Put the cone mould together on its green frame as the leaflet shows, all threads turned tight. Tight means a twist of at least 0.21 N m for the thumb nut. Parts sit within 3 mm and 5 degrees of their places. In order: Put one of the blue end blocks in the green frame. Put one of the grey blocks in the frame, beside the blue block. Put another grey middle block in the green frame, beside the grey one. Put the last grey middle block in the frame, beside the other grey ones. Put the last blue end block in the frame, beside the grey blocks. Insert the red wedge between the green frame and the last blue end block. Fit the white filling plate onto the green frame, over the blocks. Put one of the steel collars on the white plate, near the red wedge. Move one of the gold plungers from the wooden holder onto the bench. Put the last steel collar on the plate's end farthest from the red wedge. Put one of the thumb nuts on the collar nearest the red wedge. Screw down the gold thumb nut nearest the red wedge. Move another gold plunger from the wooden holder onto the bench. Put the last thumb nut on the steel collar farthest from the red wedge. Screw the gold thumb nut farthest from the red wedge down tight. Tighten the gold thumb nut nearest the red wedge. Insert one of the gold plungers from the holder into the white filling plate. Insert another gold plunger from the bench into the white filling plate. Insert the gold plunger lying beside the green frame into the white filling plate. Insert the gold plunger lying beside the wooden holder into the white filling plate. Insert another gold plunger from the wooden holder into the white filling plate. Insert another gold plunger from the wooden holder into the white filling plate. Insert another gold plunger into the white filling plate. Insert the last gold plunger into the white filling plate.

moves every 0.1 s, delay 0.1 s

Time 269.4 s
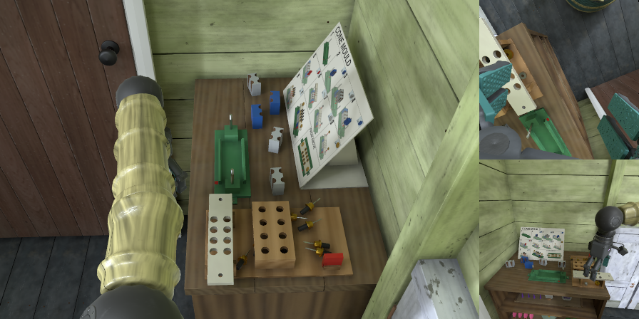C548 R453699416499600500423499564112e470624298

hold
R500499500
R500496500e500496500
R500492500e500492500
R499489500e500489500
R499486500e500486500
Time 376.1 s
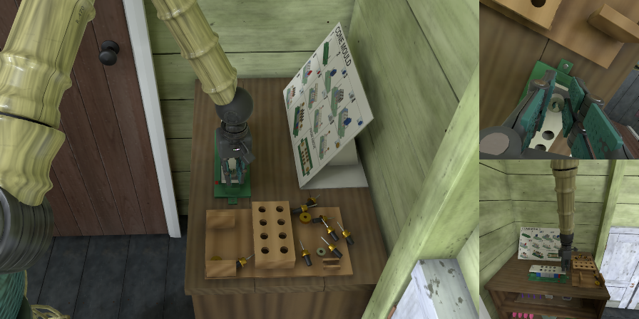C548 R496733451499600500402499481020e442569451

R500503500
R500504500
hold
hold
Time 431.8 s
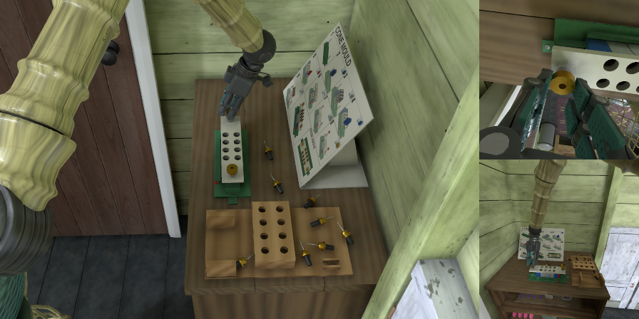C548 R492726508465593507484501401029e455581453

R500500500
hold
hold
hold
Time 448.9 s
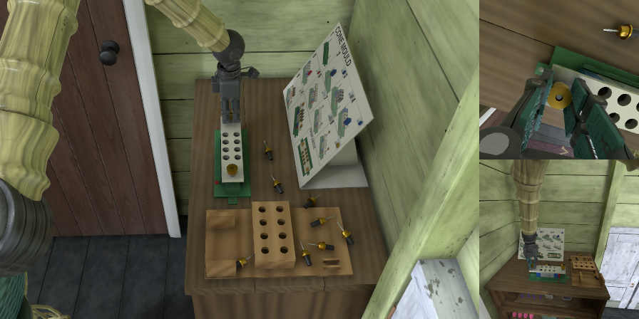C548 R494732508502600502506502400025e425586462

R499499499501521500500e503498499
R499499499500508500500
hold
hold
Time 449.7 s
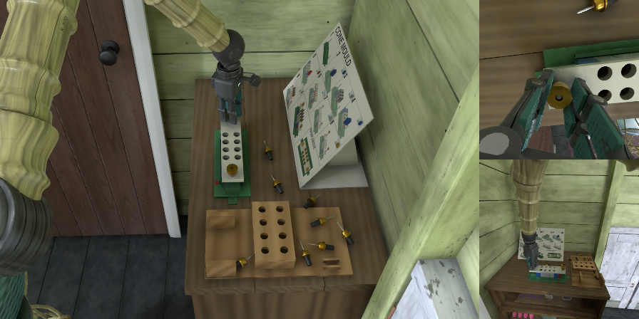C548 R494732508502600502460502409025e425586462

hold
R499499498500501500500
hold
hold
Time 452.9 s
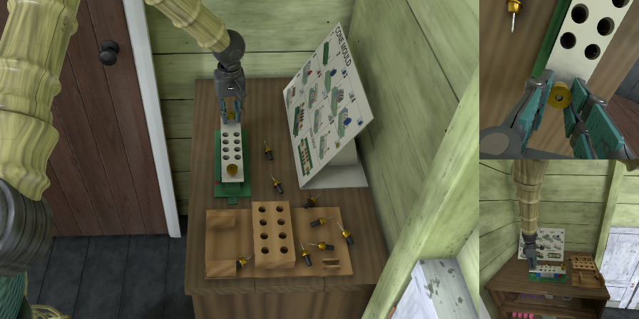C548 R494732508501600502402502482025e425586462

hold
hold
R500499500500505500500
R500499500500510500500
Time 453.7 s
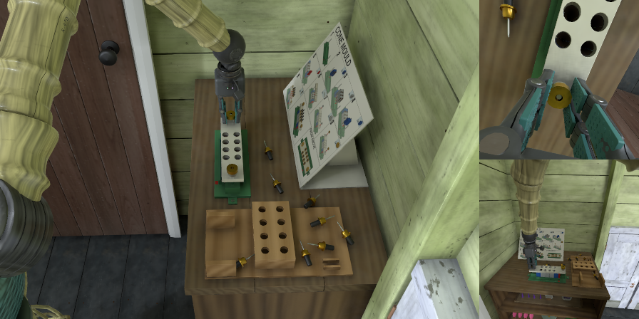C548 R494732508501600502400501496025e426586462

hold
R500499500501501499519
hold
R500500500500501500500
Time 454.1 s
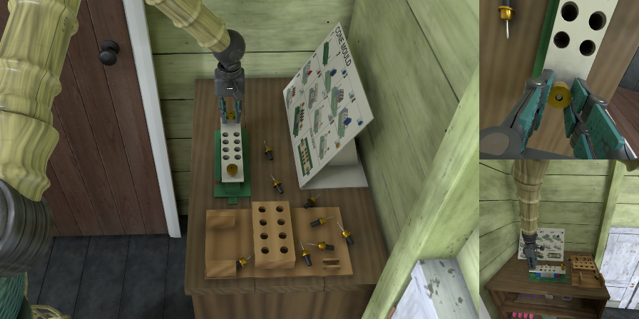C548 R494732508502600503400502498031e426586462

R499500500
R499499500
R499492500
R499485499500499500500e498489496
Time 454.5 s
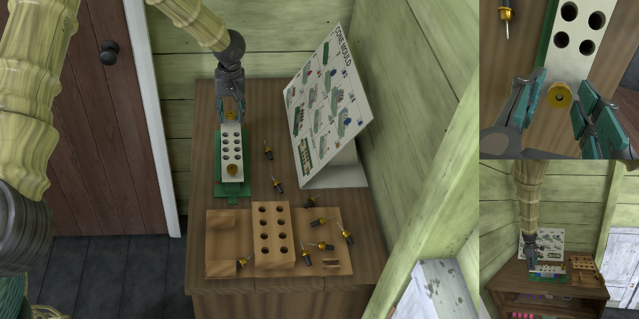C548 R494731508501600502400501498044e425586462

R500479494500495500500e500481492
R501479487500489499500e503476489
R501486472500481499500e512472485
R501495457499475500500e524469481
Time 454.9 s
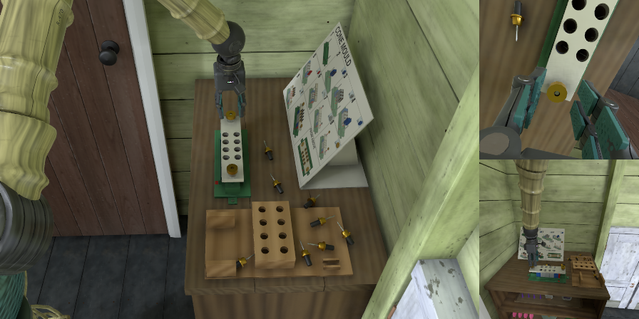C548 R494723504502600503401503487044e425578459

R502501446499473500500e535469477
R503502441499472500500e542468473
R502500439499471500500e541470471
R502498440500471500500e536474471
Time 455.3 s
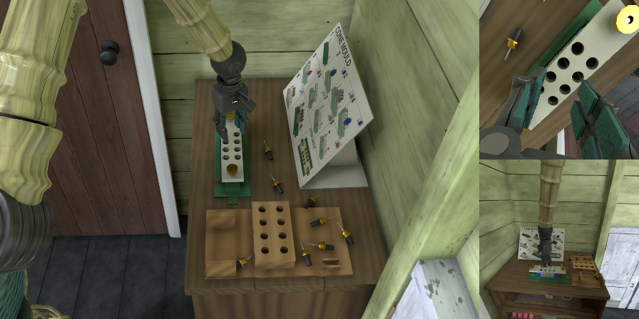C548 R495724480502600502414503449044e439565449

R501498444499471500500e532479473
R501501451499472500500e531485477
R501510466499478500500e527498488
R501519481499485500500e522510499
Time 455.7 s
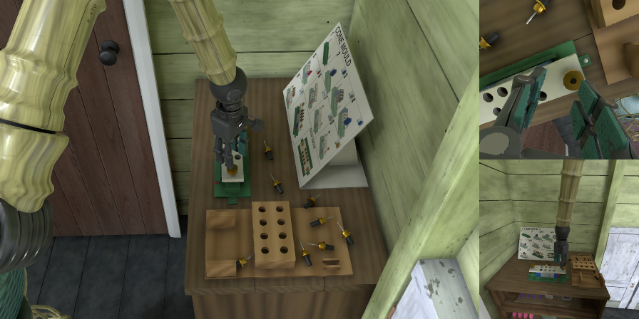C548 R495724458502600503442504418044e455555436

R500522493499492500500
R500518499
R500509500
hold
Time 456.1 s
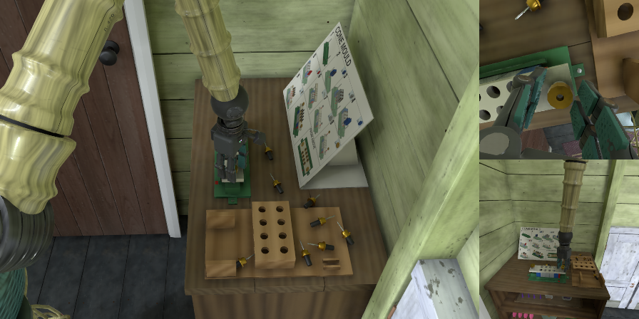C548 R495733454502600502451503413044e463560437

hold
R499500500
R498500500500500500487
R491499502499500500500
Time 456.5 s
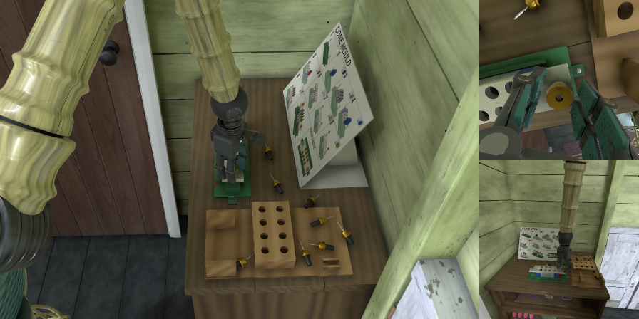C548 R495733454502600502451503413044e463560437

R486497502
R502498494
R522499485499500500500
R525499488
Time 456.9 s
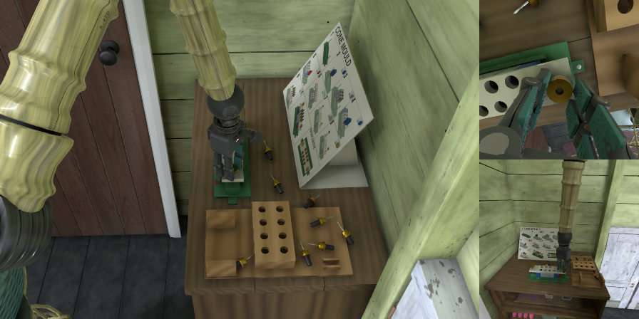C548 R494732454502600501451502413032e461560438

R513500499
R488500513e487502507
R469499519
R473499512
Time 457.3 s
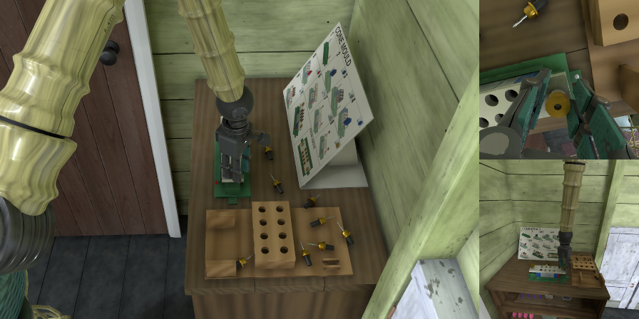C548 R496732455501600500451501413031e462561438

R488499500
R513500486
R529500480
R526500487
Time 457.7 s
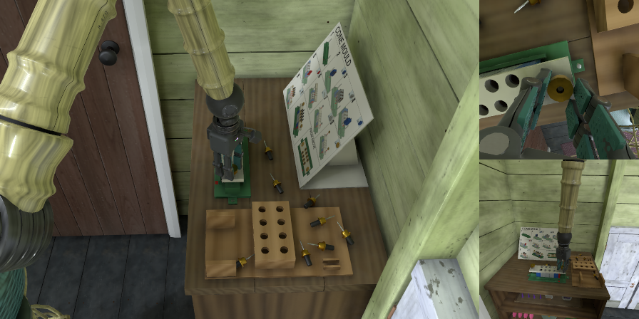C548 R495732454502600501451502413032e459560438

R511499500
R487499513
R470500519e475500512
R473500512e485498506
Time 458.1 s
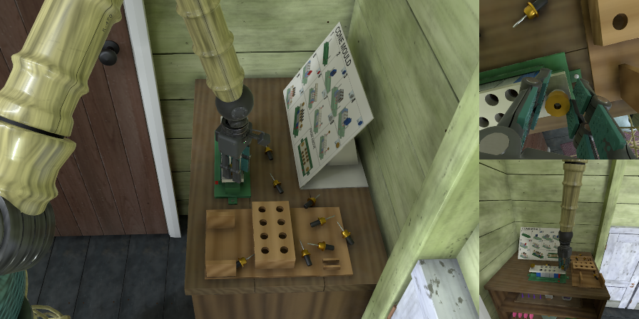C548 R496732454502600500451501413032e461561438

R489500499
R513500486
R529500481
R526500487
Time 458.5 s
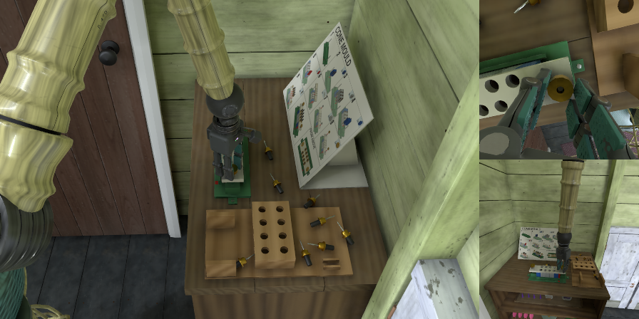C548 R495732454502600501451502413031e459560439

R511499500
R487499513
R469499520e474500512
R473499512e483498506
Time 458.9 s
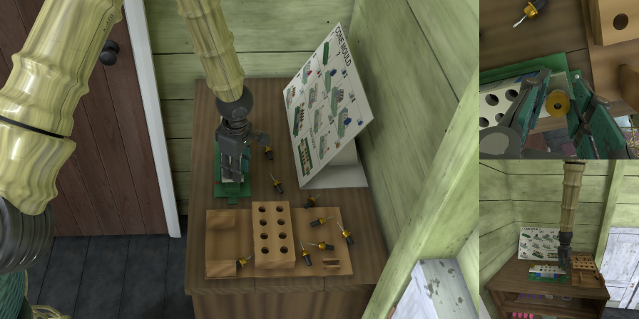C548 R496732454502600501451501413032e461561438

R489500499
R513500486
R529500481
R526500487
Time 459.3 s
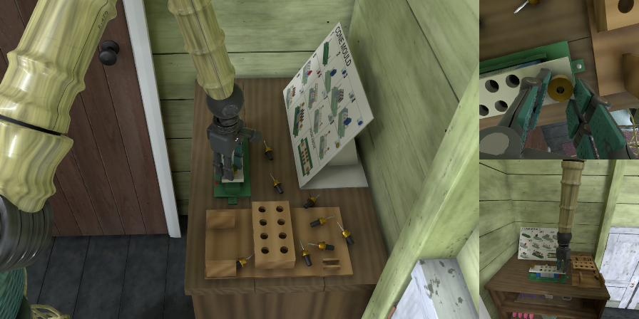C548 R495732454502600501451502413031e459560439

R511499500
R487499513
R469499519e474500512
R473500512
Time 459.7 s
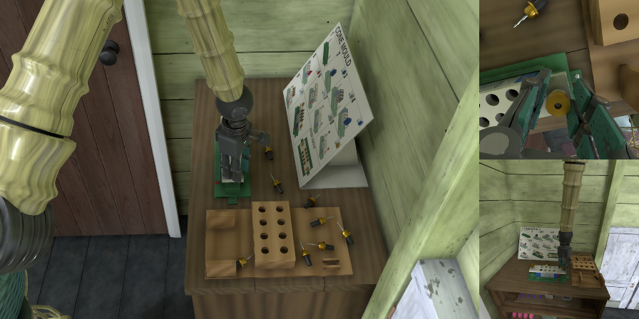C548 R496732454502600501451501413031e461561438

R488500500
R513500487
R529499480
R526499487
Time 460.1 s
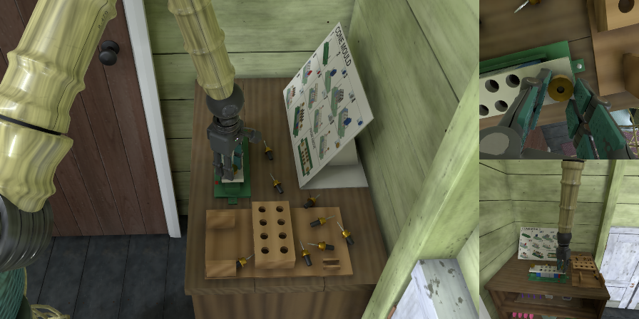C548 R495732454502600501451502413032e459560439

R510500501
R486499514
R469499519e475500512
R473499512e484498505
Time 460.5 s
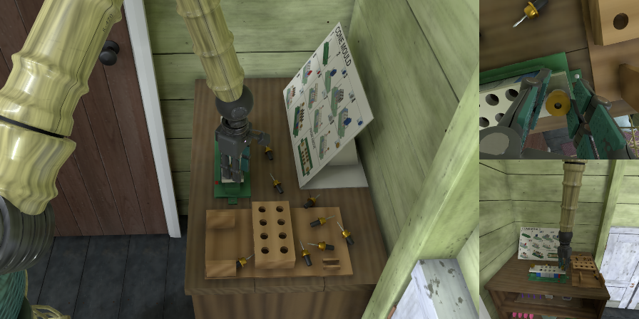C548 R496732455502600501451501413031e461561438

R487500500e500497497
R513500487
R529500480
R527500487
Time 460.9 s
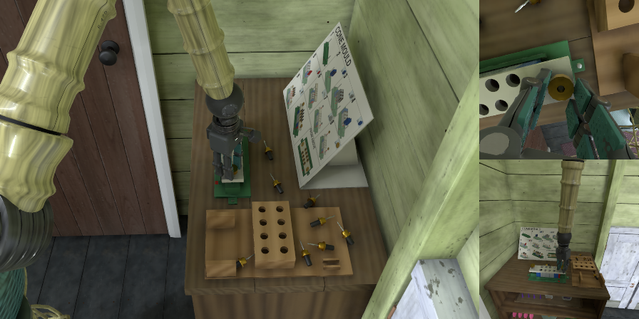C548 R495732454502600501452502413032e459560439

R511500501
R486499514
R469499519
R473499512
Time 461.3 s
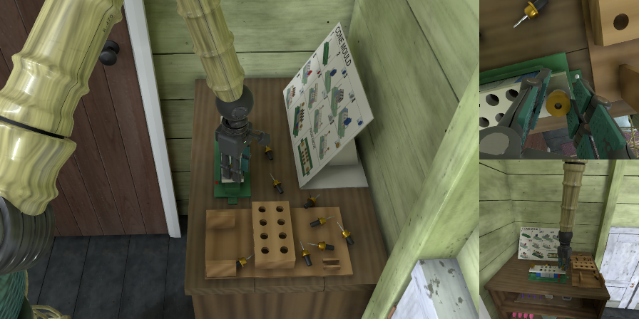C548 R496732455501600501451501413032e461561438

R486499500
R511500487e522496488
R527500481
R517500489
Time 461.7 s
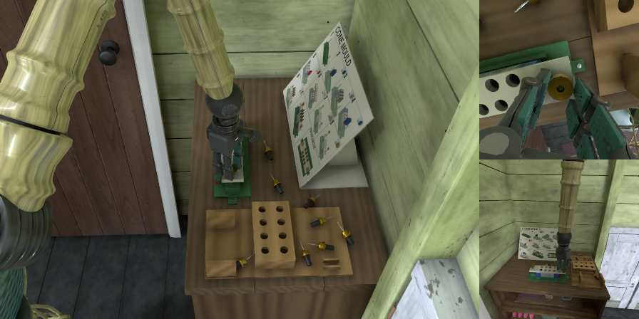C548 R494732454502600501452502413032e459560439

R497500503
R489499508
R493499505
hold
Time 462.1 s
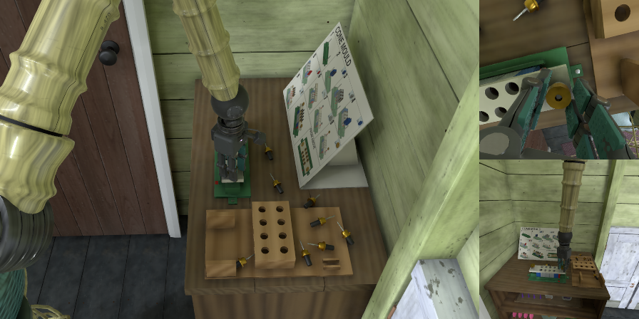C548 R495732454502600501451502413031e461560438

hold
hold
hold
R498499501
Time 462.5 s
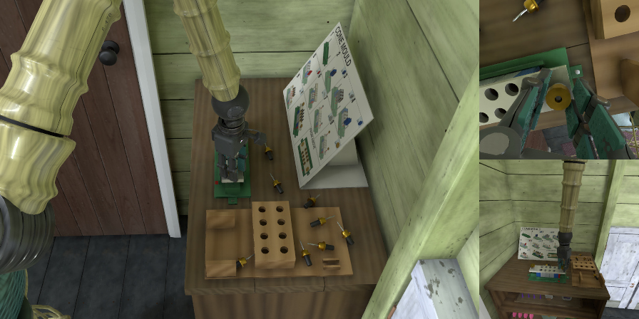C548 R495732454502600501451501413031e460561438

R498498501
hold
hold
R499500500500499500486
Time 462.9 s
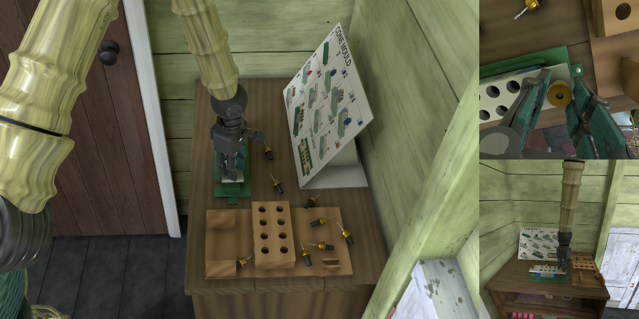C548 R495732455502600501451502413031e460560438

hold
R500500500500500500500
hold
hold
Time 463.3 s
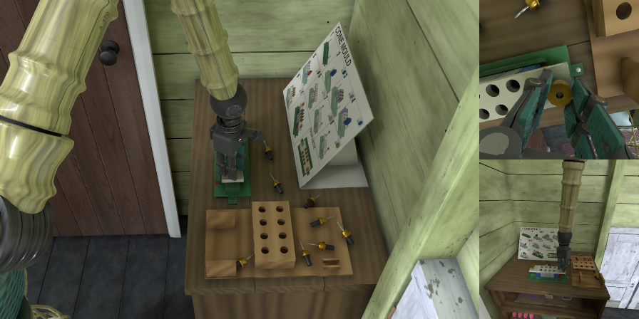C548 R495732455502600501452501413027e460560438

R500500500500506500500
R500500500500515500500
R500500500500521500500
R499500499501523500500e493502504
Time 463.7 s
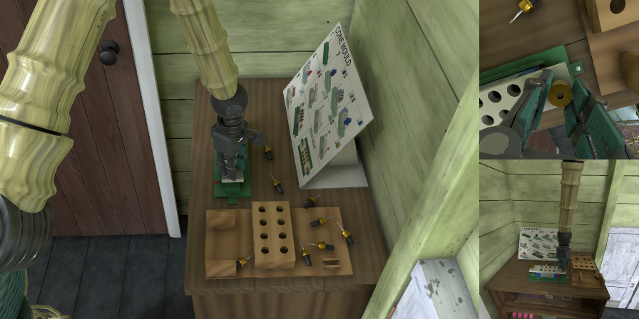C548 R495732455502600500440501420027e458561440

R499500499501518500500e497501502
hold
hold
R498500500500503500500
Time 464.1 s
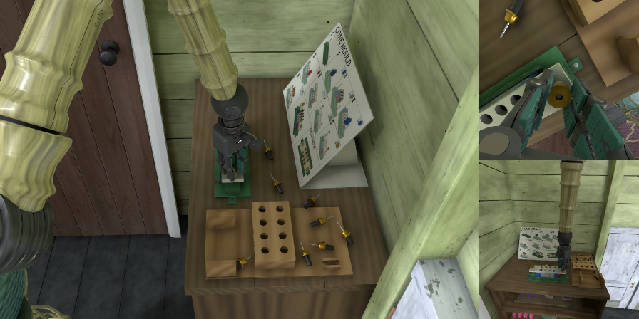C548 R495732454502600501426502433025e456561441

R498500500500515500490e491502505
R498500500500527500500e485504508
R498500500500525500500
R498500500500518500500
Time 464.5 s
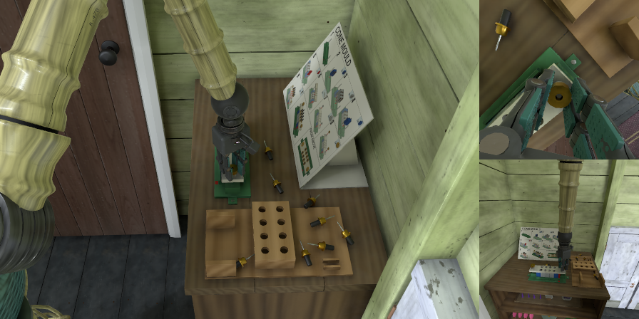C548 R495732454502600501412502453024e453562443

R499499500500497500500
hold
hold
hold
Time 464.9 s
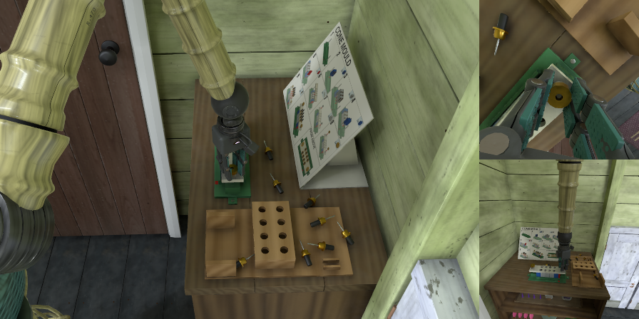C548 R495732454502600501411502454024e451563444

hold
R499499500500504500500
R499499500500509500500e498501501
R499499500500512500500
R499499500500512500500
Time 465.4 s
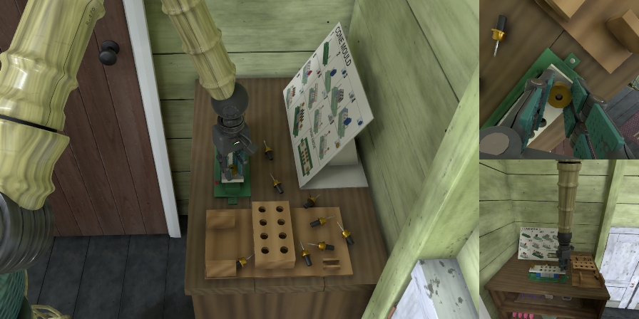C548 R495732454502600501409502458024e450563444

R499499500500508500500
hold
hold
R499499500500501500514
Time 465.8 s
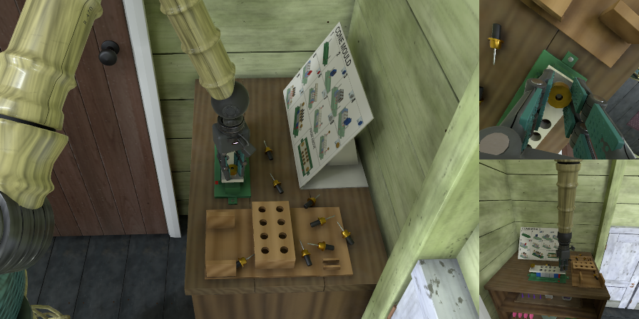C548 R495732454501600500405502468024e449564445

hold
hold
hold
R500496499
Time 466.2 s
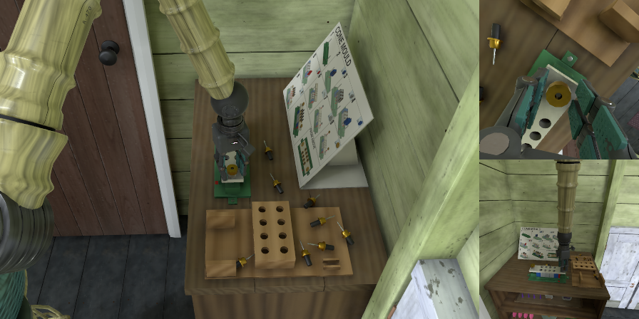C548 R495732455501600500405502468039e448564445

R500489499
R503482499500503500500
R508477499500506500500
R520480497500512500500e489496500
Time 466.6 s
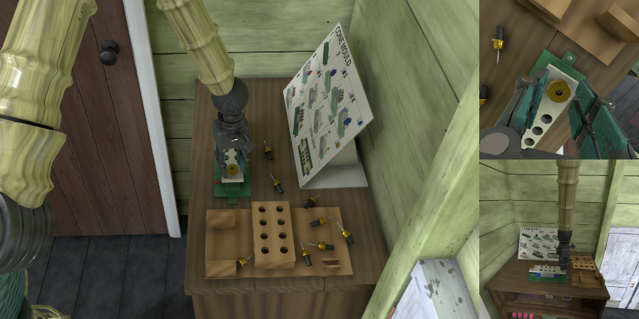C548 R496727454501600501405502470039e445561445

R538489494499519500500e503506504
R551500491499525501500
R558508490499529501500
R559514489498532501500e527536514
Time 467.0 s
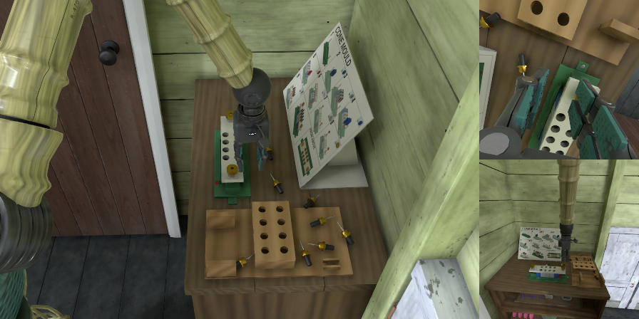C548 R510722452501600500400501496039e446563446

R557517487498533500500e531539512
R553520485498532500500e532540510
R548523485499530499500e530540508
R538521487499524499500e526533504
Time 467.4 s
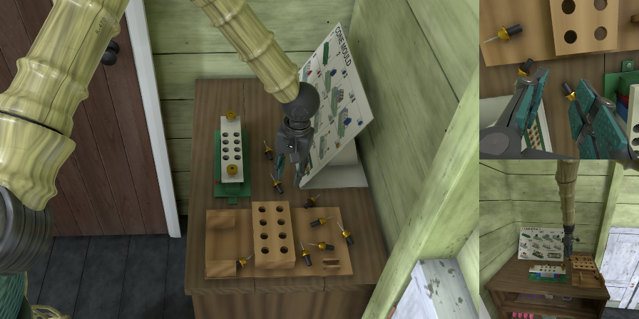C548 R534729446498600498409499542039e458580451

R524515491499515499500e517522502
R512508495499507499500
R504502498500502499500
hold
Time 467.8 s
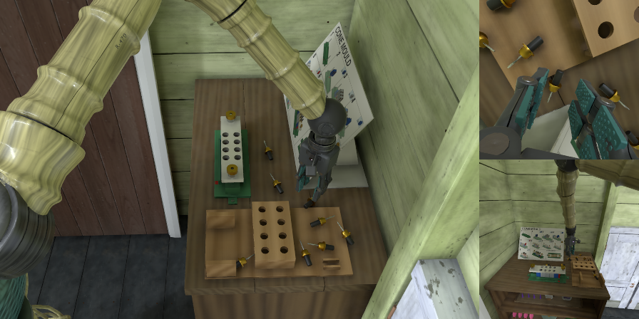C548 R546736442497600497423500563039e466591453

hold
hold
hold
hold
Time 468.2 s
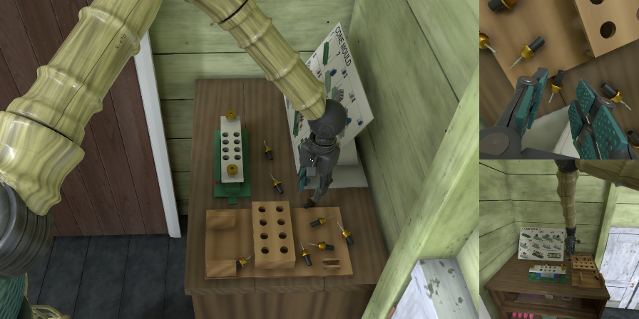C548 R547736442497600497423500564039e467591452

R500500499
hold
hold
hold
R498501495500507499487
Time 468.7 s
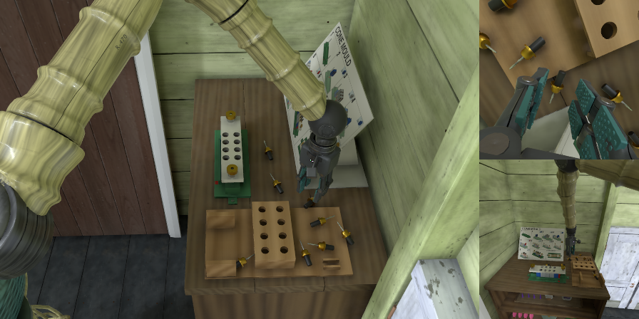C548 R547736441497600497423500564039e467591452

R497503488500515499500
R494508473501526498500e507500497
R491512461501534498500e513498493
R491514461501532498500
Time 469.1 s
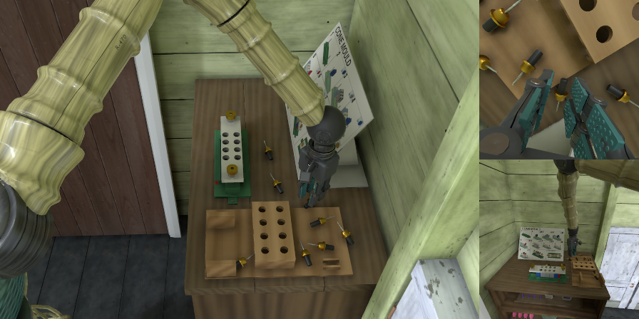C548 R546738436499600498438501579026e468591452

R493515471501524499500
R496519485501513499500
R498523495
R500518499
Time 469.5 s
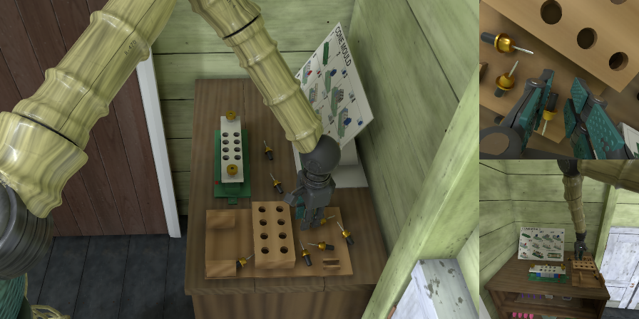C548 R543745423500600501471499596026e474593450

R499511500
R499504500500500500500
hold
R499502500
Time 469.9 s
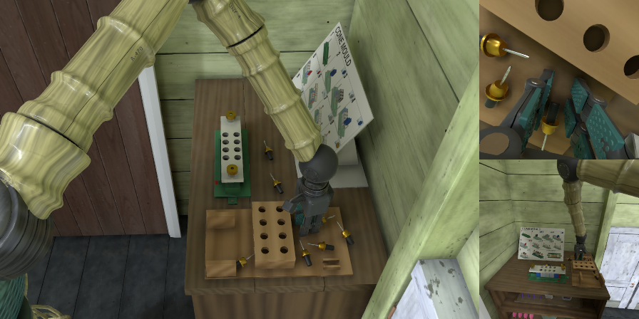C548 R543750423501600501471499596026e476597450

hold
R499502500499500501490
R499502500499500501490
R499502500499500500483
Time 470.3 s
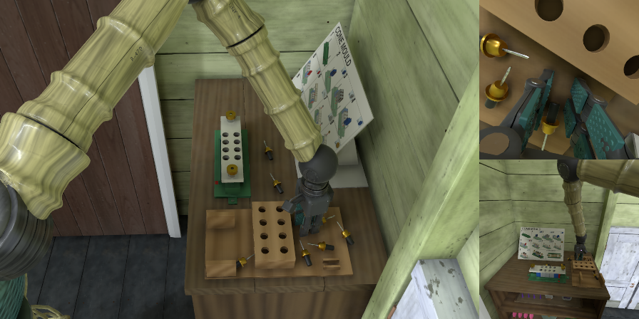C548 R543750423500600501471499596025e476597450

hold
hold
R500501499500500501500
R500500499
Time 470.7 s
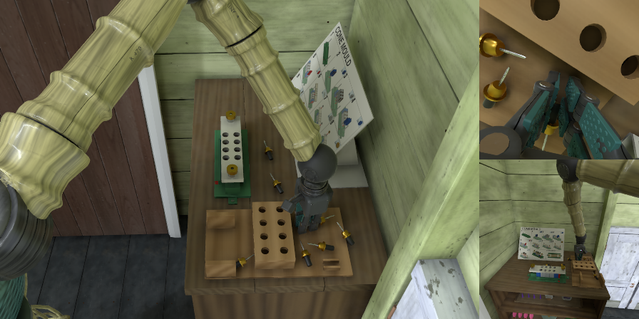C548 R543750423501600500471500596011e475597450

R500494499
R500486500499499499500
R500479503498497494500e484482502
R501476505497494488500e474481506
